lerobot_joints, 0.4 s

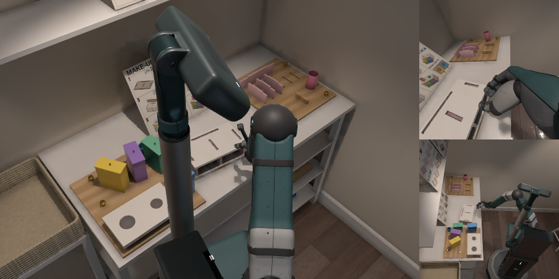R joints -61 41 113 -20 76, 322 559 913, -28 70 -66, 95 13 -27, 22, tips 15 29 124, 21 65 125, 4 65 125. Torso joints 653. Base. Camera -216 -274 1980, 30 62 -73, 90 -44 0
{"j1.pos": -61.4, "j2.pos": 40.5, "j3.pos": 112.6, "j4.pos": -19.7, "j5.pos": 75.7, "grip.pos": 23, "thumb_x.pos": 15.0, "thumb_y.pos": 28.5, "thumb_z.pos": 124.0, "index_x.pos": 21.0, "index_y.pos": 65.4, "index_z.pos": 125.2, "middle_x.pos": 4.2, "middle_y.pos": 65.2, "middle_z.pos": 124.9, "t1.pos": 653.1, "forward.pos": 0.0, "left.pos": 0.0, "turn_left.pos": 0.0}

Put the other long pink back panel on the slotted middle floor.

{"j1.pos": -59.8, "j2.pos": 46.6, "j3.pos": 94.3, "j4.pos": -3.8, "j5.pos": 43.9, "grip.pos": 23, "thumb_x.pos": 14.7, "thumb_y.pos": 28.6, "thumb_z.pos": 123.7, "index_x.pos": 21.0, "index_y.pos": 65.7, "index_z.pos": 125.2, "middle_x.pos": 4.2, "middle_y.pos": 65.3, "middle_z.pos": 124.9, "t1.pos": 653.1, "forward.pos": -0.1, "left.pos": 0.0, "turn_left.pos": 0.0}
